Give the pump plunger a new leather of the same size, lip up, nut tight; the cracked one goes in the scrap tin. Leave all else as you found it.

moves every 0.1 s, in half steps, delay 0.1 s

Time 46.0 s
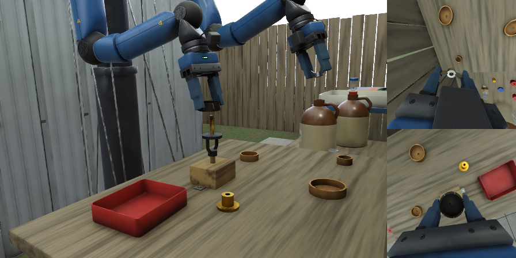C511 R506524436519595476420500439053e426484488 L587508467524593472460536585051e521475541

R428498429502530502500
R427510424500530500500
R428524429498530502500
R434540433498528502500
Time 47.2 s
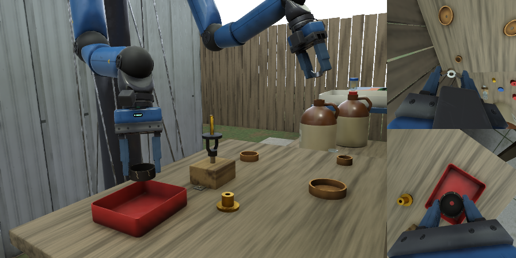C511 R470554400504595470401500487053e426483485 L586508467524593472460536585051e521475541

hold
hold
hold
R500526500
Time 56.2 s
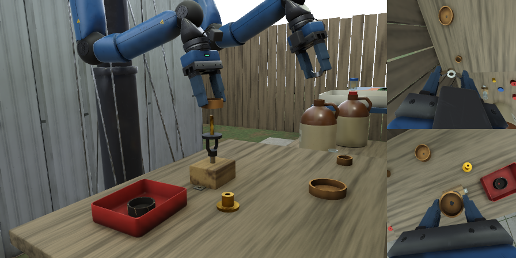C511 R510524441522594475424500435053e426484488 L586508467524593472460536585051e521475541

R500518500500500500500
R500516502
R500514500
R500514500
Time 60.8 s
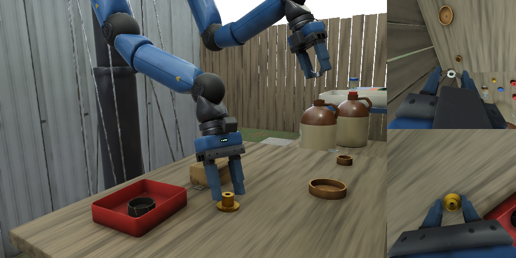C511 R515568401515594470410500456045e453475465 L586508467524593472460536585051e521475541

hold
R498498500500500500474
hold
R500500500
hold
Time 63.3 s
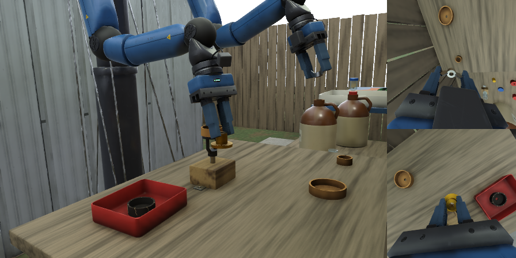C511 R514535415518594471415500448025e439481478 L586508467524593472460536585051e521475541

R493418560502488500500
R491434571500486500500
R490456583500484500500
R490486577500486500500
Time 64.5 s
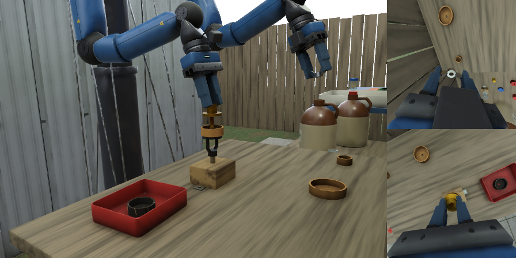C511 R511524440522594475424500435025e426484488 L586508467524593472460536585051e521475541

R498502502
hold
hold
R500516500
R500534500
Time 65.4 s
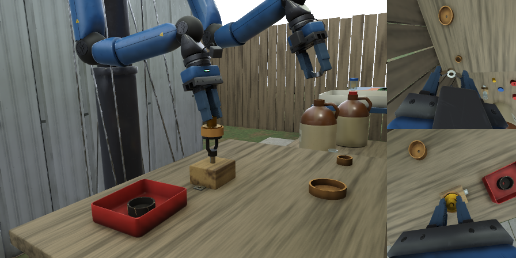C511 R510533441522594475424500435025e425484489 L586508467524593472460536585051e521475541

R500506500
hold
hold
R500500500
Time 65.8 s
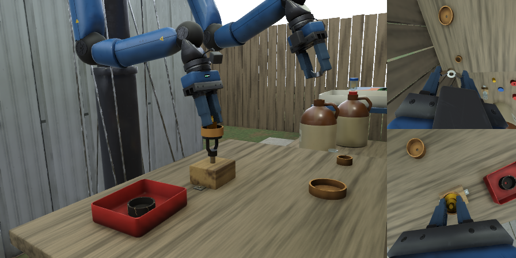C511 R510536441522594474424500435027e425484489 L586508467524593472460536585051e521475541

hold
hold
hold
R497472496 L473504493504500502500
R492448487500504500540 L446508483505500505500
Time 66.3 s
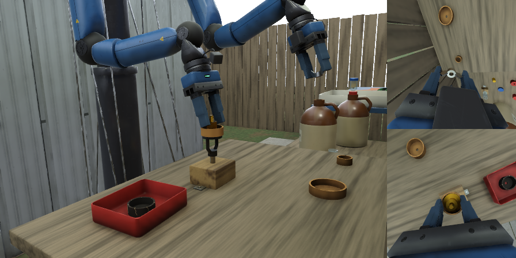C511 R510536440522594475424500435042e425484489 L586508467524593472460536585051e521475541

R475450459502514498540 L425512474507500507500
R459464428504524497540 L409514471509500509500
R450476415505528495540 L401516470511500509500
R447482411505530495533 L403516468511500509500
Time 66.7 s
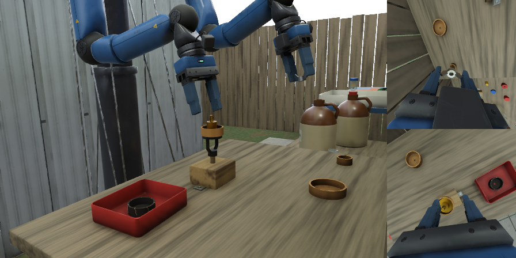C511 R505526431521594474418502443062e426484488 L571511462520595477459529586051e516476539

R447484411505530495500 L403516468511500509500
R449486411502530496500 L405514470511502509500
R448486413502530496500 L405514470511502509500
R449484411502530496500 L405514470509500509500
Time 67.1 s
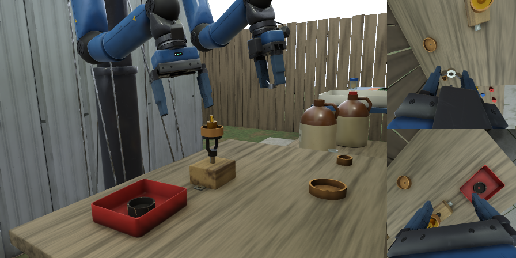C511 R494522411519594473407508463094e429483484 L549514454513598486458519589051e511475534

R449484411503530494500 L403514470509500511500
R450486415503528494500 L403514470511500511500
R458488430500522496500 L405514468511500509500
R470490450500516498500 L409514471509500509500
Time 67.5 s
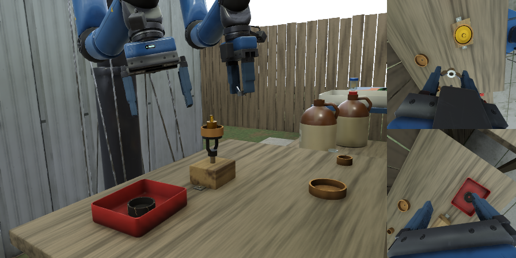C511 R482519392517594472402513485094e432482475 L527518447506600494456508590051e506473528

R485494474500510500500 L424510476507500507500
L447506485505500505500
L474502495501500504500
L492500499
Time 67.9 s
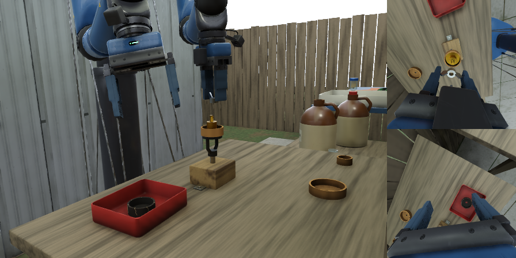C511 R478518385515594471401514493094e433481471 L511520442501600500456500590051e501469521

hold
hold
L502518500
L502534500
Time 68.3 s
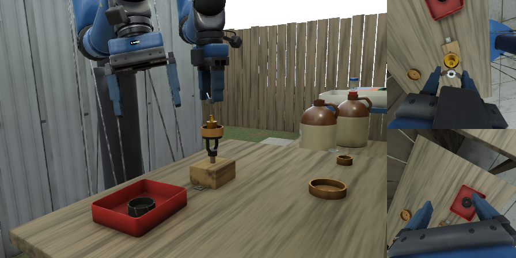C511 R478518385515594470401514493094e433481471 L510521442500600500456500590051e501469521

L502532500
L502520500
L500516502
L500514502
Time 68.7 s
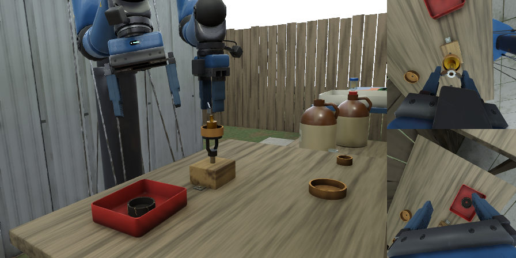C511 R478518385515594471401514493094e433481471 L510527442500600500456500590051e501469521

L500508500
hold
hold
hold
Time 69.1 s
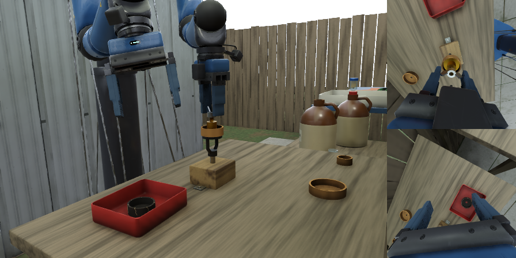C511 R478518385515594471401514493094e433481471 L510529442500600500456500590051e501470522

L500504500
L500510500500508500500
L500508500500544500500
L500502500500584500500
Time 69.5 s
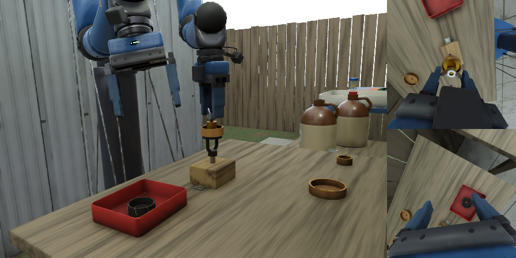C511 R478518385515594471401514493094e433481471 L510531442500600500463500593051e501470521

L500500500500602500500
L500500500500596500511
L500500500500558500500
L500500500500520500500
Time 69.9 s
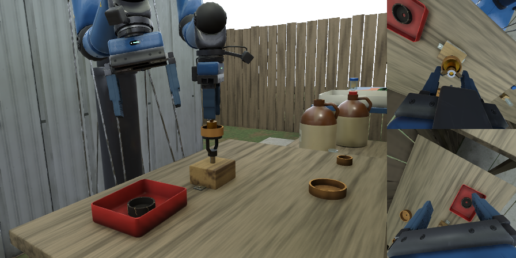C511 R478518385515594471401514493094e433481471 L510531441500600500530500595051e501469521

hold
hold
hold
L500500500500492500500
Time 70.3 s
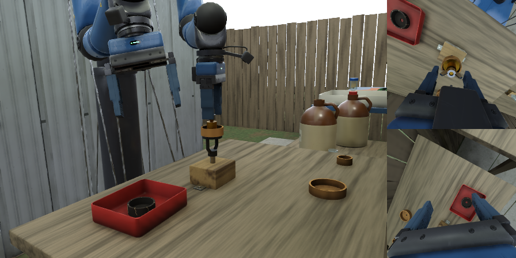C511 R478518385515594471401514493094e433481471 L510531441500600500534500594062e501469521

L500500502500456500500
L500500502500418500500
L500500500500402500500
L500498500500398500500
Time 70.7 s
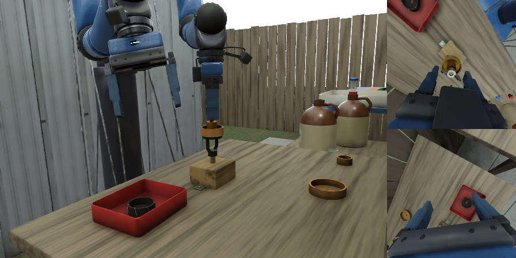C511 R478518385515594471401514493094e433481471 L510531442500600500492500600062e501469521

L500498500500396500500
L500500500500404500500
L500500500500442500500
L500500500500480500500
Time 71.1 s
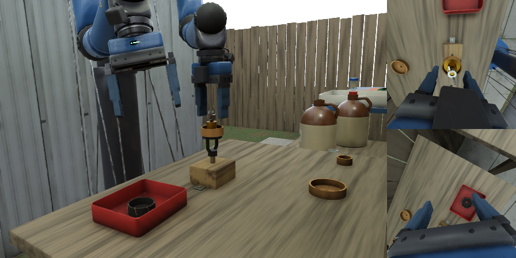C511 R478518385515594471401514493094e433481471 L510531441500600500428500570062e501469521

hold
hold
L467500490500494500486
L437502484502488500500
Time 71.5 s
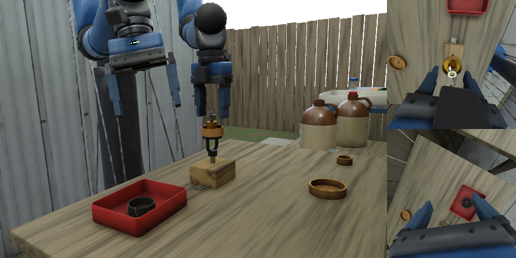C511 R478518385515594471401514493094e433481471 L510531441500600500425500566062e501469521

L438500496500484500500
L454500514500484500500
L473500523500484500500
L490500529500484500500
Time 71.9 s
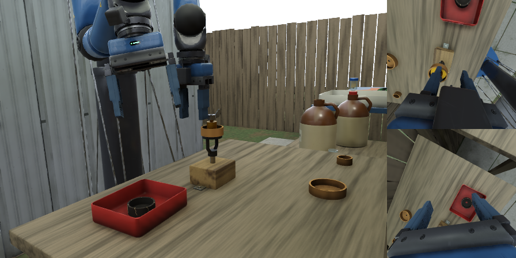C511 R478518385515594471401514493094e433481471 L497531442500600500417500555048e496470522

L514500546500482500500
L531500560500482500500
L533500546502484500500
L528500520500484502500
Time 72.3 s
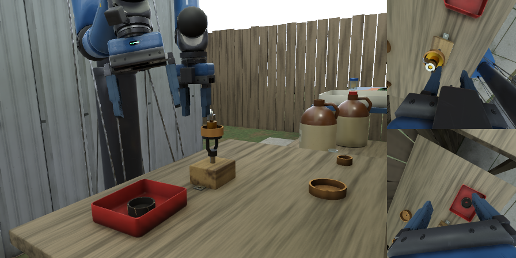C511 R478518385515594471401514493094e433481471 L501531451501600500411500545048e497474530

L531500496500482500500
L536500482500484500500
L530500473500484500500
L516500468500482500500
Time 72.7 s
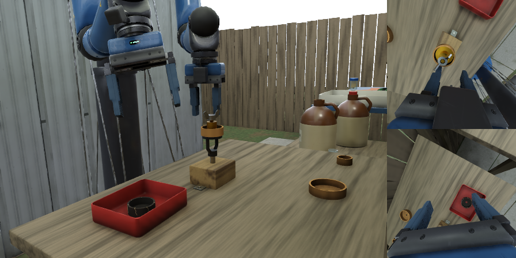C511 R478518385515594470401514493094e433481471 L508531450500600500406500534047e499475530

L499500445500482500500
L485500428500484498500
L477498439498484498500
L474498467500484500500
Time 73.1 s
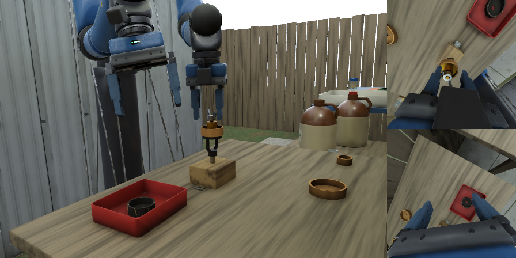C511 R479518385515594470401514493094e433481471 L507531438500600500402500521048e500468519

L465500488500484500500
L460498501498484500500
L465498510498484502500
L477498519500484502500
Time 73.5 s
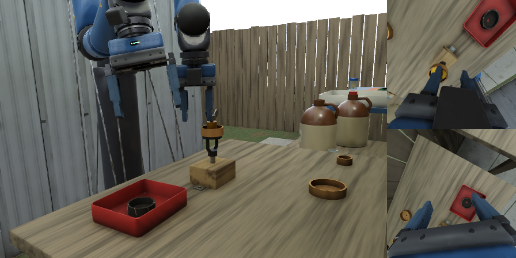C511 R479518385515594471401514493094e433481471 L500532435500600500400500508048e497465515

L488500547500484500500
L496502568500484500500
L505502559502484500500
L516500532502484500500
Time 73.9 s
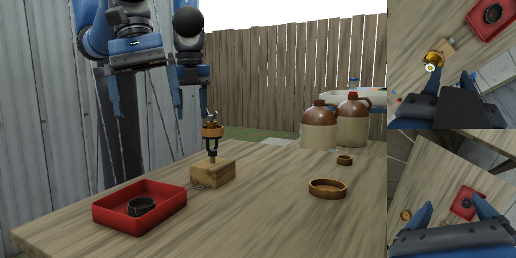C511 R478518385515594471401514493094e433481471 L497532445500600500400500496048e496471524

L531500512500482500500
L540502503500482500500
L537502495502484500500
L529500481502484500500
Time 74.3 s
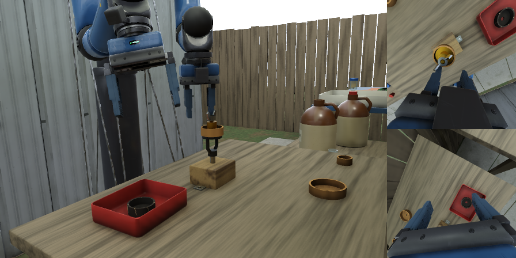C511 R478518385515594471401514493094e433481471 L504532448500600500401500483047e498473528

L526500453500482500500
L523500428500482498500
L512498435498484498500
L495498457498484500500
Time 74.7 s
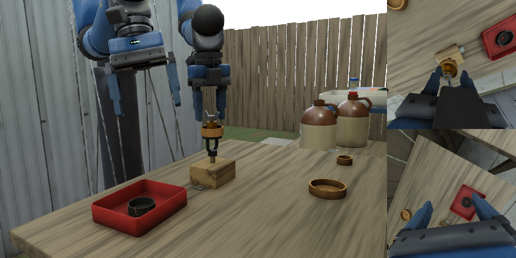C511 R478518385515594470401514493094e433481471 L509532436500600500405500469048e501465514

L475500475500484500500
L464498481500484500500
L465498492498484500500
L471498504498484500500
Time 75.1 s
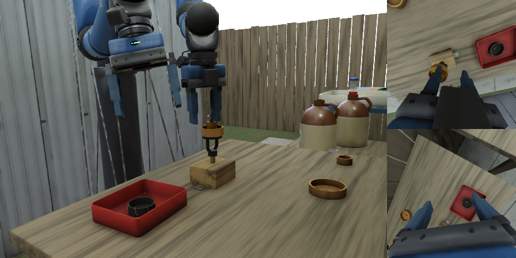C511 R479518385515594471401514493094e433481471 L504532431500600501409500458048e499461510

L468500534500484500500
L465500558500484502500
L475500553500484502500
L498500536500484500500
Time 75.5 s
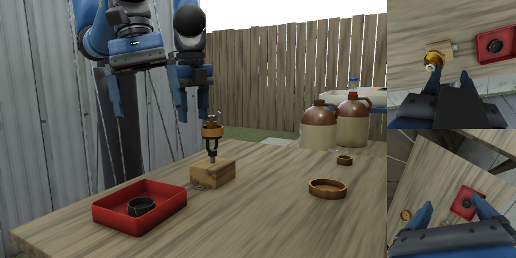C511 R478518385515594471401514493094e433481471 L497532439500600500415500447048e496467517

L519500527502482500500
R500500500 L534502522502482500500
L535502512500484500500
L536502500500484500500
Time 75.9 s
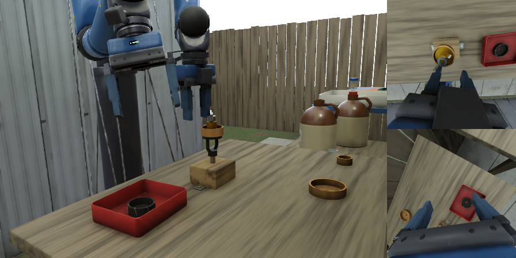C511 R478518385515594471401514493094e433481471 L501532444500600500423500437047e497471523

L546500471500484500500
L555500448500482500500
L543498449500482500500
L517498462500484500500
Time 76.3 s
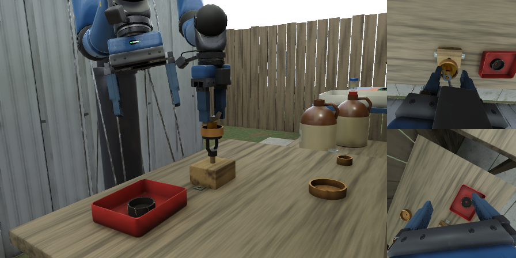C511 R478518385515594470401514493094e433481471 L512532436499600500433500426048e502465515

L492500465500486498500
L478498465500484498500
L475498477498484500500
L473498491498484500500
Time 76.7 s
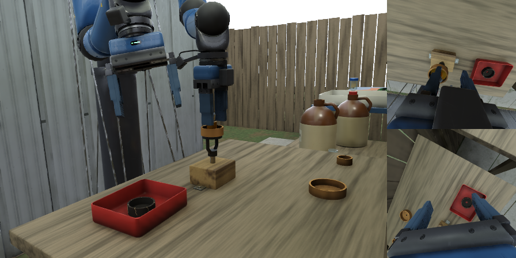C511 R478518385515594470401514493094e433481471 L509532429500600500443500418048e502459507

L456500513500484500500
L439500533500484500500
L453500536500482502500
L482500530500482500500
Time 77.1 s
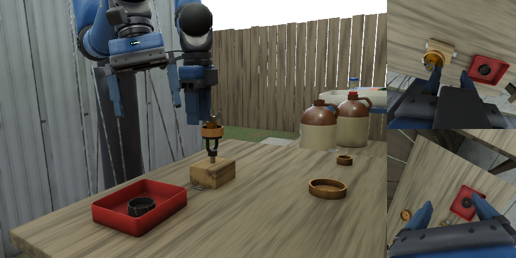C511 R478518385515594471401514493094e433481471 L500532434500600500454500411047e497464513

L504500531500484500500
L518502536500484500500
L525502529502484500500
L532502516502484500500
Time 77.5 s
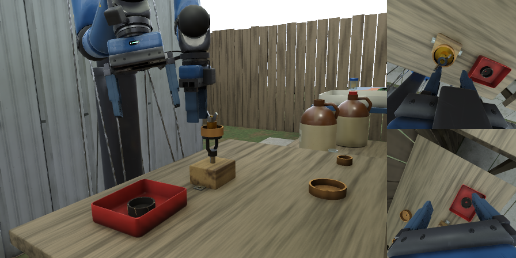C511 R478518385515594471401514493094e433481471 L501532440500600500464500407047e497468519

L555500497500482500500
L570500487500484500500
L538500501500490500500
L492500517
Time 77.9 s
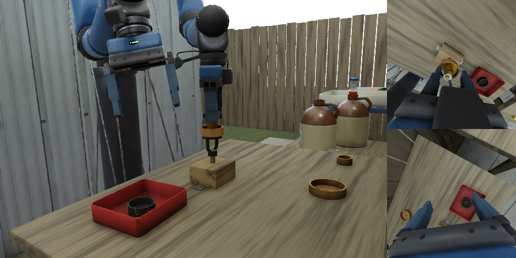C511 R478518385515594470401514493094e433481471 L513532439500600500475500403048e502467518

L480500516
hold
L498498502
L500500500500500500460
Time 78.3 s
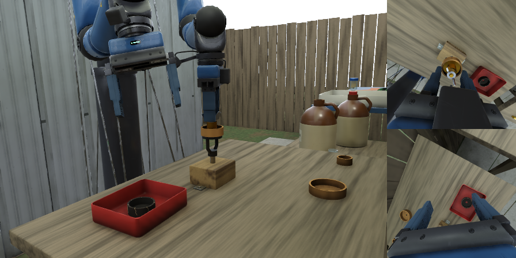C511 R478518385515594470401514493094e433481471 L510532442500600500476500403048e501469521

L500500500500500500460
L500500500500500500460
hold
hold
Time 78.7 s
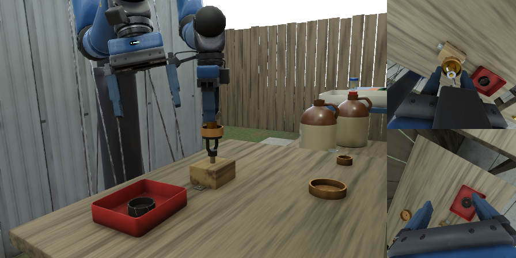C511 R478518385515594471401514493094e433481471 L510533442500600500476500403044e501469521

L500498500500500500463
hold
hold
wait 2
L500500500500546500500
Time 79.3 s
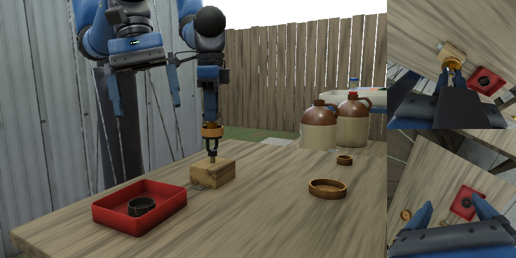C511 R478518385515594471401514493094e433481471 L510533442500600500476500403019e501469521

L500500500500590500500
L500500500500602500500
L500500500500598500500
L500500500500576500500
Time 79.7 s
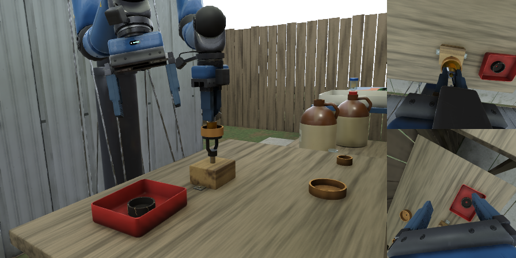C511 R478518385515594470401514493094e433481471 L510533442500600500430500429019e501469521

L500500500500550500500
L500500500500538500500
L500500500500534500500
L500500500500534500500
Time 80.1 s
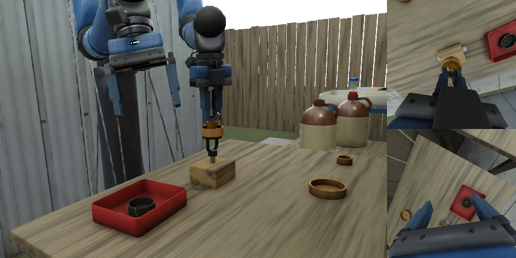C511 R478518385515594471401514493094e433481471 L510533442500600500406500467019e501469521

L500500500500534500500
L500498500500534500500
L500498500500536500500
L500500500500536500500
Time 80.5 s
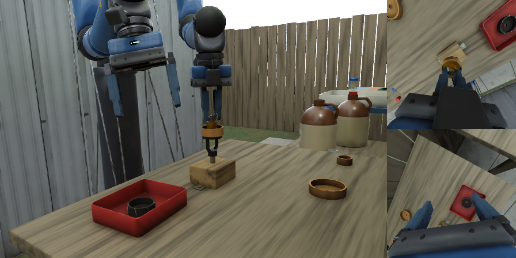C511 R478518385515594471401514493094e433481471 L510533442500600500400500492019e501469521

L500500500500538500500
L500500500500538500500
L500500500500538500500
L500500500500540500500
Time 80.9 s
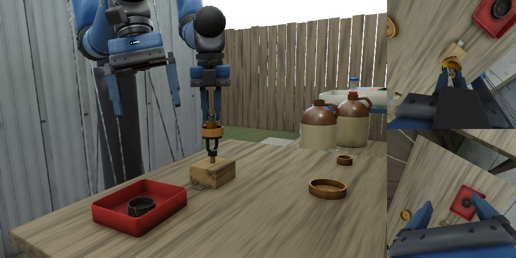C511 R478518385515594470401514493094e433481471 L510533442500600500402500518019e501469521

L500500500500538500500
L500500500500530500500
L500500500500522500500
L500500500500520500500
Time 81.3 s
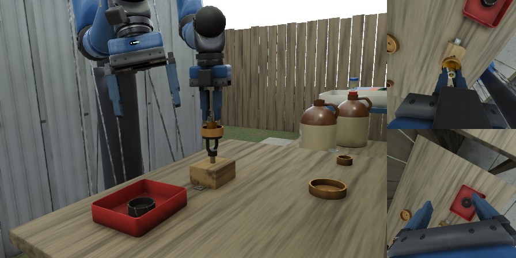C511 R478518385515594471401514493094e433481471 L510533442500600500408500540020e501469521

L500500500500520500500
L500500500500520500500
L500500500500520500500
L500500500500520500500
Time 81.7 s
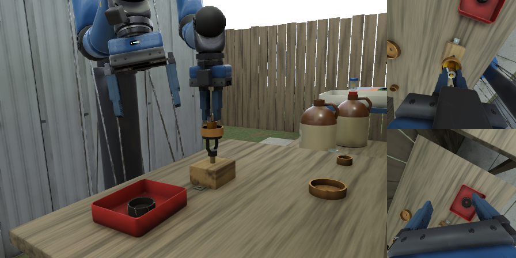C511 R478518385515594471401514493094e433481471 L510533442500600500412500548020e501469521

L500500500500520500500
L500500500500520500500
L500500500500520500500
L500500500500500500500
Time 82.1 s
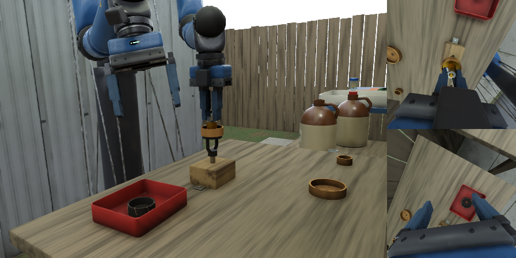C511 R478518385515594471401514493094e433481471 L510533442500600500416500555020e501469521

hold
hold
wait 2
L500500500500500500530
hold
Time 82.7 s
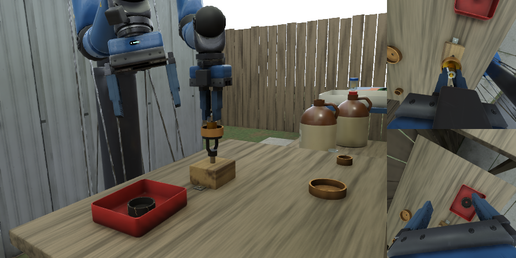C511 R478518385515594471401514493094e433481471 L510533442500600500416500554020e501469521

L500500500500502500500
hold
hold
hold
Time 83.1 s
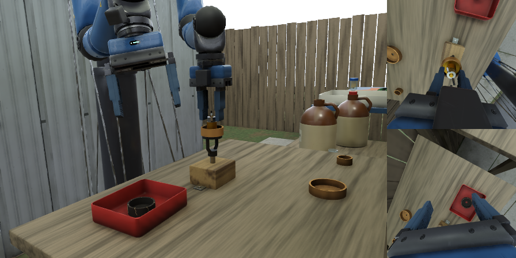C511 R478518385515594471401514493094e433481471 L510533442500600500416500554042e501469521

L500496500500500500540
L500476500500500500540
L502450502500500500531
L516436518492500499500
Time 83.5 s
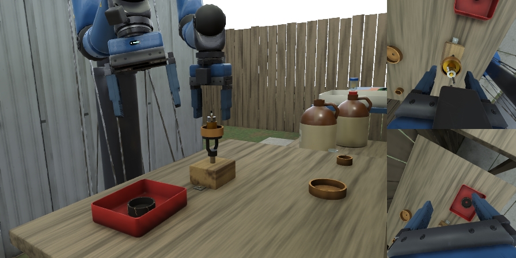C511 R478518385515594471401514493094e433481471 L510531441500600500416500554078e501469521

L534436538482500498500
L549450557474500497500
L560466568470500496500
L553476561474500497500
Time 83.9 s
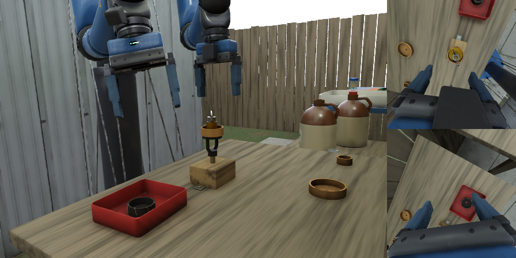C511 R478518385515594471401514493094e433481471 L518517451502599485416510554090e502478539

L541482545480500498500
L523492523488500499500
L507498505
hold
